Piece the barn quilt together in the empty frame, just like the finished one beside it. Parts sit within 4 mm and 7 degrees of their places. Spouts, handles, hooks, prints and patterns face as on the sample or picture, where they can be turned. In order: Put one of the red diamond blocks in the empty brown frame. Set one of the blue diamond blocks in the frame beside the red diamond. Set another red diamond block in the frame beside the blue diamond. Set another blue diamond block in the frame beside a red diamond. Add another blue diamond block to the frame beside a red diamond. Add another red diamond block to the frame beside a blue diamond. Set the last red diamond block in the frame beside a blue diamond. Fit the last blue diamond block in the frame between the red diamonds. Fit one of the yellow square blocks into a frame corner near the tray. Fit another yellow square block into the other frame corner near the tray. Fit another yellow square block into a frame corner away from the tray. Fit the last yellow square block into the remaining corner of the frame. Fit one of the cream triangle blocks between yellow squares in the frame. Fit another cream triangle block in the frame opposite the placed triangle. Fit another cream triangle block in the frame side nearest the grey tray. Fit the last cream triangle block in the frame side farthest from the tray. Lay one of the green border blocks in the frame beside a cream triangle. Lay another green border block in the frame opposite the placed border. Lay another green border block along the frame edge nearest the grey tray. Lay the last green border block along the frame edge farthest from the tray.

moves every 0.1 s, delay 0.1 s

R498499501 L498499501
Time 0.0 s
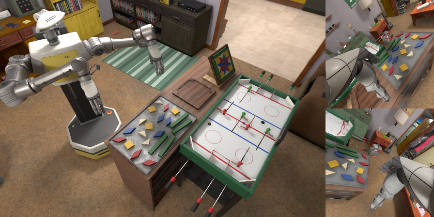C550 R409708434500600500547500412104t509490633i525612635m507613635r489613631e321664413 L486708514500600500453500588104t509510633i525388635m507387635r489387631e462711604

R498497501 L498496501
R499490500e502492501 L499490500e500491499
R499482500e502483500 L499482500e500482500
R498475501e501477500 L498475501e500476500
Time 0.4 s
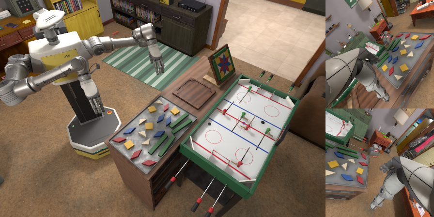C550 R409704434500600500547500412104t509490633i525612635m507613635r489613631e321660413 L486704513500600500453500588104t509510633i525388635m507387635r489387631e462707604

R498472501e501476501 L498471501e501474499
R498471501e501475501 L498471501e502473499
R499475500e501477501 L499475500e501476499
R499478500e501480500 L499478500e500479499
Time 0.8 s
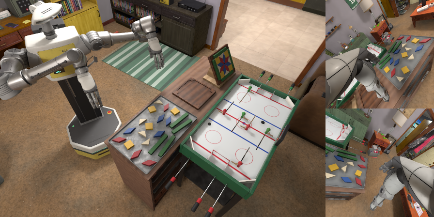C550 R409693434500600500547500412104t509490633i525612635m507613635r489613631e321649413 L486693514500600500453500588104t509510633i525388635m507387635r489387631e462697604

R499478500e502480500 L499478501e500478500
R498481501e502481500 L498480501e499480501
R498489501e502488500 L498488501e499487501
R498496501
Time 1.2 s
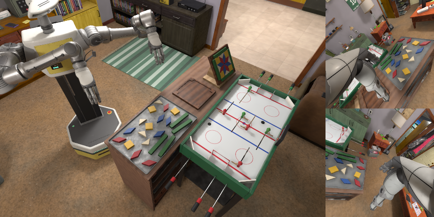C550 R409685434500600500547500412104t509490633i525612635m507613635r489613631e321641413 L486686514500600500453500588104t509510633i525388635m507387635r489387631e462689604

hold
hold
hold
hold
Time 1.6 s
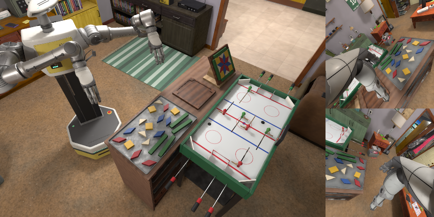C550 R409686434500600500547500412104t509490633i525612635m507613635r489613631e321641413 L486686514500600500453500588104t509510633i525388635m507387635r489387631e462689604

B502503500
B508513500
B515527500
B522539500
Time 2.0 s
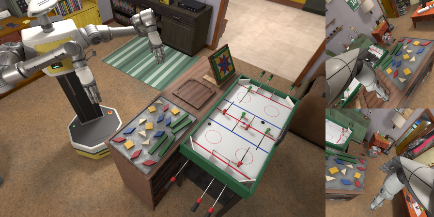C550 R413685434501600500547500412104t509490633i525612635m507613635r489613631e328642413 L490684513501600500453500588104t509510633i525388635m507387635r489387631e468689604

B526546499
L503501501 B527547499
B524542500
B519533500
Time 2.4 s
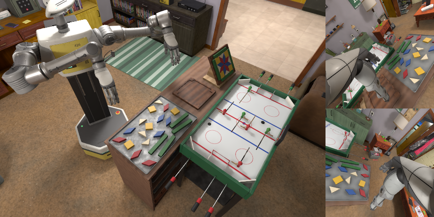C550 R438686433499600500547500412104t509490633i525612635m507613635r489613631e349641412 L516687512499600500453499588104t509510633i525388635m507387635r489387631e490689603

B512521500
hold
hold
hold
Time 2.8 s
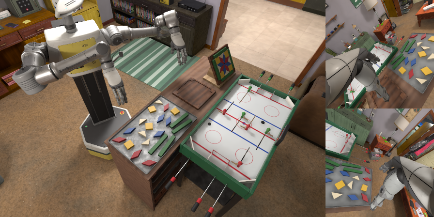C550 R443685433500600500547500412104t509490633i525612635m507613635r489613631e354641411 L520685512500600500453500588104t509510633i525388635m507387635r489387631e496689603

hold
hold
hold
hold
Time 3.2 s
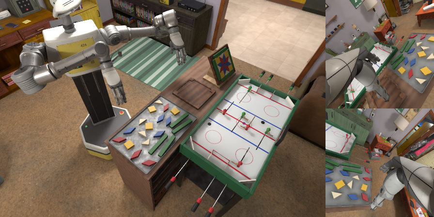C550 R443686433500600500547500412104t509490633i525612635m507613635r489613631e355641412 L521686512500600500453500588104t509510633i525388635m507387635r489387631e496689603

hold
hold
hold
hold
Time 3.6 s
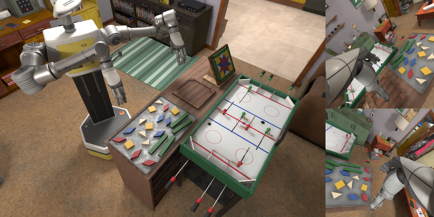C550 R442685433500600500547500412104t509490633i525612635m507613635r489613631e355641412 L520685512500600500453500588104t509510633i525388635m507387635r489387631e496689603

Li499500500m500504500
Li497500500m499525496r499517501
Li494500500m499554477r499546491
Li493500500m500555459r500565460
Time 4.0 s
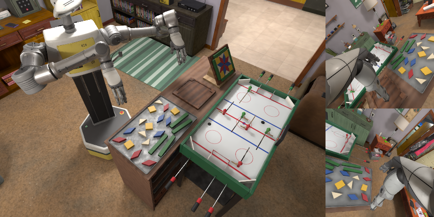C550 R443685433500600500547500412104t509490633i525612635m507613635r489613631e355641412 L520686512500600500453500588090t509510633i521388635m506419629r488410631e496689603

Lm501533455r501547443
Lm501512473r502519455
Lr501502480
Lm500501494r500500494
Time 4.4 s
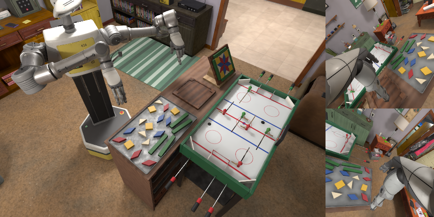C550 R443685433500600500547500412104t509490633i525612635m507613635r489613631e355641412 L520686512500600500453500588073t509510633i517389635m506453585r489457574e496689603

L498499500t500497501i499501501
R496499500 L497505497t501494501i499505501r500500499
R493498500 L497512491499501499500t502491501i500508501
R487498499500501500500 L495522484498501499500t502490500i500509500
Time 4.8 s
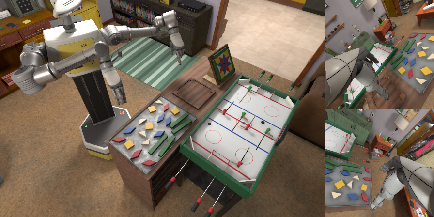C550 R442685433500600500547500412104t509490633i525612635m507613635r489613631e354641411 L520688510500600500454500589063t510504634i516395636m506453580r489457572e496690603

R482498498500502500500 L493530478497501498500t501491500i500510500
R476497497500503500500 L491536471497500498500t502491500i500510500
R472496498500503500500e480487496 L488537465497500498500t502491500i500510500
R467495497500503500500e474482496 L485533460496500498500t502490500i500510500
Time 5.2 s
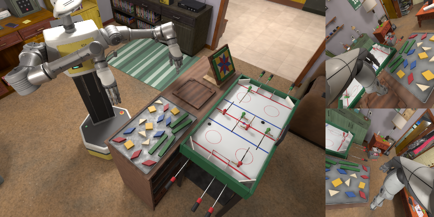C550 R433685431500600500543500410104t509490633i525612635m507613635r489613631e347639409 L517703498502600497454504589045t512492634i516408636m506453580r489457572e496694601

R462495496500503500500e471489494 L482528457t502491500i500510500
R458495495500504501500e467491494 L479522454497499499500t501491500i500505500e513505468
R455495494501504501500e462484497 L477518452t501493500i500505500e515507459
R452494494501505501500e458485498 L474515452499498500500t500498499i501507499m500500499r500500499e515510451
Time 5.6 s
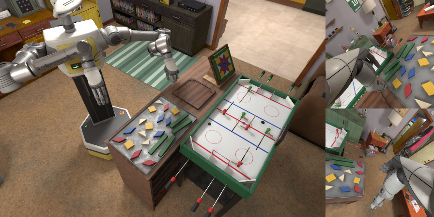C550 R416683429500600500539500408104t509490633i525612635m507613635r489613631e332633406 L510713479504600494453507588029t513481634i516417636m506453580r489457572e502696588

R449493495500505500500 L472512453500497500500t500504500i500502500m501500500r500500499e513515443
R447494494500505500500 L470511453501496501500t500501500i500501500m500500501r501500500e510518438
R446494494501505501500 L469511454501496501500t500498500i500503500m500500501r500500501e505519437
R444494493501506501500 L468512456502496501500t501485498i501515497m500500497r500500498e499521435
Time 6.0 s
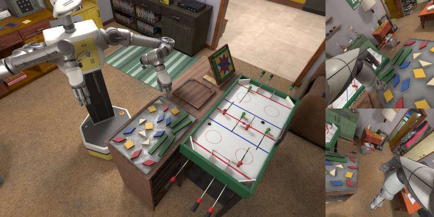C550 R395681426501600500532500405104t509490633i525612635m507613635r489613631e312630406 L498719459503600496448505586028t513481634i517421636m507453581r490457571e506702563

R443493494500506501500 L466513457503496502500t500498500i499499500m500500499r499500500e494521434
R442493494500505501500 L466515458502496502500m500500501
R442493494500505501500 L467517459501496501500t499505501m500500502r500500501
R443493493500506501500 L468519460i500497500
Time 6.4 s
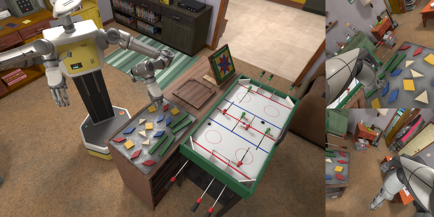C550 R372678423501600500524499403104t509490633i525612635m507613635r489613631e287630409 L485726441500600500443500582025t514478634i516421635m507453580r489457571e503711537

R445493494501506501500 L470522460500499500500
R446493494501505501500 L472525460500501500500
R448494494500505501500 L474527460499503500500
R451494495500505501500 L476528461498506499500
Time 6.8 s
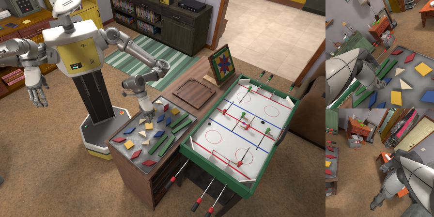C550 R349676420500600500517500401104t509490633i525612635m507613635r489613631e261632422 L473737423500600501444499583026t514479634i516420635m507453580r489457571e495718520

R454494495500505501500 L478530461498508499500
R457494496500505500500 L481532461498510500500
R460495496500504500500 L482533461498512500500e484506479
R465496497500503501500 L484533463498513500500
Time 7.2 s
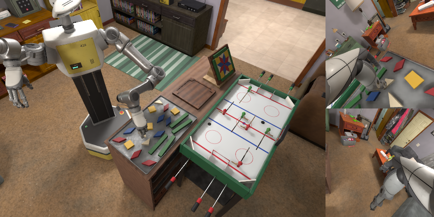C550 R330674417500600500510500400104t509490633i525612635m507613635r489613631e241634440 L464750406501600500456501590026t514479634i516420635m507453580r489457571e487721509

R469496498500503501500 L486532466499513500500
R474496498500503500500 L489529471499511501500
R479496499500503500500 L492524478498509501500
R486497500 L496518487498506501500
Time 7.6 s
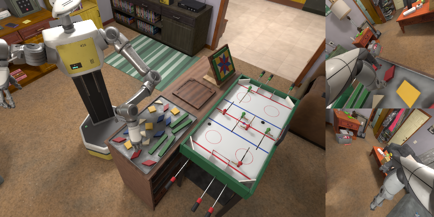C550 R319673415500600500506500400104t509490633i525612635m507613635r489613631e232635455 L458762393501600500471501596026t514479634i516420635m507453580r489457571e480723501

R492498500 L499513493499503500500
R496499501 L500508498499501500500
hold
hold
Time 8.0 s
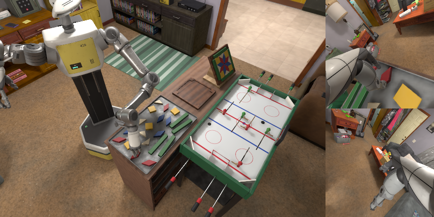C550 R316672415500600500505500400104t509490633i525612635m507613635r489613631e230635458 L458766390501600499474501597026t514479634i516420635m507453580r489457571e479724500

hold
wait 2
R501498502 L501499502
L502498502
R501498503
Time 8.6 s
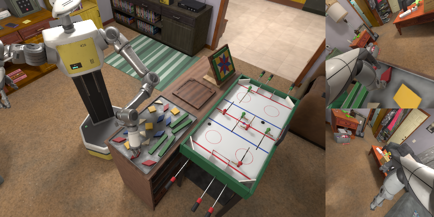C550 R316672415500600500505500400104t509490633i525612635m507613635r489613631e230635458 L458766391501600499474502597026t514479634i516420635m507453580r489457571e479724500

hold
L500499502
hold
L500500501
L500502501
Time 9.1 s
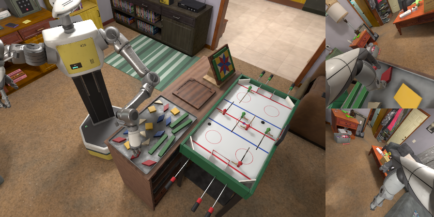C550 R316672415500600500505500400104t509490633i525612635m507613635r489613631e230635458 L458766391501600499474502597026t514479634i516420635m507453580r489457571e479724501

L500504501
L501505502
L501506502500501500500
L500506501
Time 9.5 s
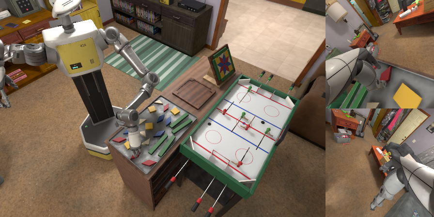C550 R316672415500600500505500400104t509490633i525612635m507613635r489613631e230635458 L458768391501600499474502597026t514479634i516420635m507453580r489457571e478725501

L500505501
L500504501
L501505502
L501505501
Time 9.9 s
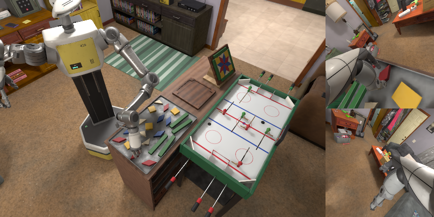C550 R316672415500600500505500400104t509490633i525612635m507613635r489613631e230635458 L458771391501600499475501597026t514479634i516420635m507453580r489457571e478726501

L500505501
L500504501
L500504501
L500505501
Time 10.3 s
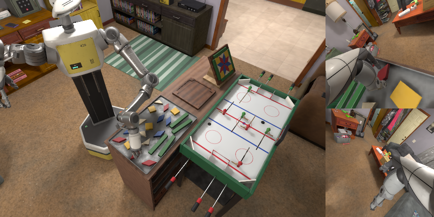C550 R316672415500600500505500400104t509490633i525612635m507613635r489613631e230635458 L458773391501600499475501597026t514479634i516420635m507453580r489457571e477727501

L500505502
L501505502
L501504501
L500504501
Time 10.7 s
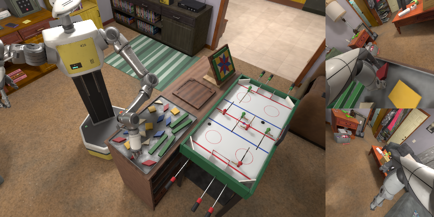C550 R316672415500600500505500400104t509490633i525612635m507613635r489613631e230635458 L458776391501600499475501597026t514479634i516420635m507453580r489457571e476728502

L500503501
L500503502
L500499501
hold
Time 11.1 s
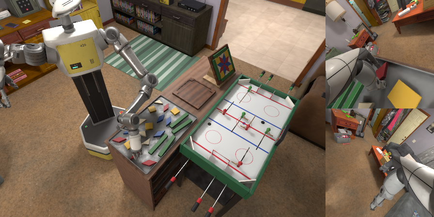C550 R316672416500600500505500400104t509490633i525612635m507613635r489613631e230635458 L458776391501600499475501597026t514478634i516420635m507453580r489457571e476728502

L501499501
hold
hold
hold
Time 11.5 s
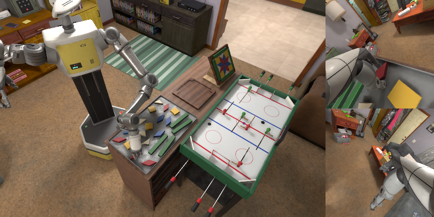C550 R316672415500600500505500400104t509490633i525612635m507613635r489613631e230635458 L458776391501600499475501597026t514479634i516420635m507453580r489457571e476728502

L501498501t501496500i500503500
L501497501t501494500i500505500
hold
Lt501496500i500505500
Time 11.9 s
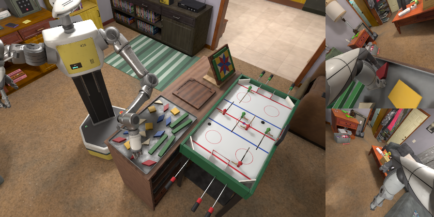C550 R316672415500600500505500400104t509490633i525612635m507613635r489613631e230635458 L458776391501600499475501597019t515474634i516423635m507453580r489457571e476728502

Lt500501500i500502500
Lt500497499i500504499m500500499
Lt501493498i501506498m500500496r500500497
Lt501492499i501506499
Lt500493499m500500496r500500497
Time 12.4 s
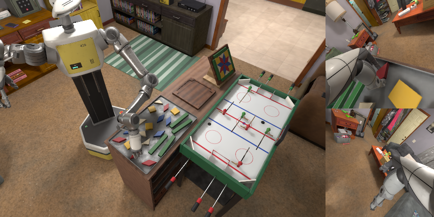C550 R316672415500600500505500400104t509490633i525612635m507613635r489613631e230635458 L458776391501600499475501597017t515473634i517425635m507453578r489457569e476728502

Lt500493499i500506499m500500497r500500497
Lt500494499m500500497r500500497
Lt500494499m500500497r500500497
hold
